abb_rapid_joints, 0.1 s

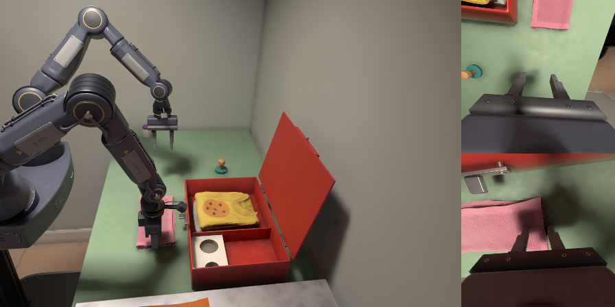R joints -7 58 -9 102 -20 22 20, 456 -146 23, 0 9 -100, 0 -100 -9, 40. L joints 9 37 7 98 -23 46 -77, 484 214 162, 0 -14 -99, -100 0 0, 51. Torso joints 577. Base. Camera 510 -936 815, 18 84 -51, 98 -17 7
T_ROB_R: MoveAbsJ [-7.0,57.5,-9.2,102.3,-19.7,22.3,20.2], vmax, fine, tool0;
T_ROB_R: g_MoveTo 40.0;
T_ROB_L: MoveAbsJ [9.1,37.1,7.2,98.4,-23.1,46.2,-76.9], vmax, fine, tool0;
T_ROB_L: g_MoveTo 50.8;
Set_torso [577.5];
Set_base [0.0,0.0,0.0];

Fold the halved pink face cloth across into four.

T_ROB_R: MoveAbsJ [-6.9,58.4,-9.4,102.1,-19.8,21.3,20.3], vmax, fine, tool0;
